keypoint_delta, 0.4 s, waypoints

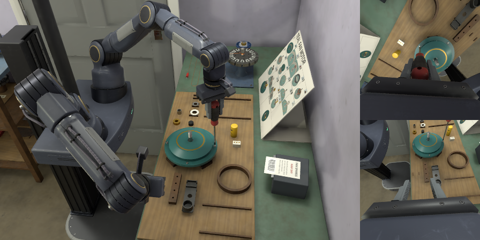R -129 746 594, 12 71 70, 99 0 -16, 50. L 70 748 879, 0 100 0, -92 0 -40, 33. Base. Camera 958, -4 66 75, 100 6 0

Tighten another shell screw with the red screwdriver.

R500500500500500500500500500 L499500497543500502457500499 B500500500
